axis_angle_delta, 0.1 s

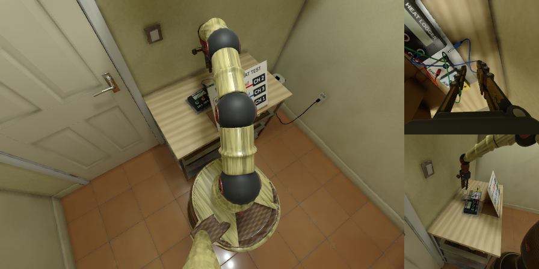R 726 -435 142, 6 -20 -98, 89 -43 14, 28. Base. Camera 31 149 958, 35 -27 -90, -60 -80 0

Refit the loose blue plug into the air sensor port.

position: -0.1 1.6 -1.1; rotation: 0.05 0.15 -0.99 10.0
base: 0.0 0.0 0.0
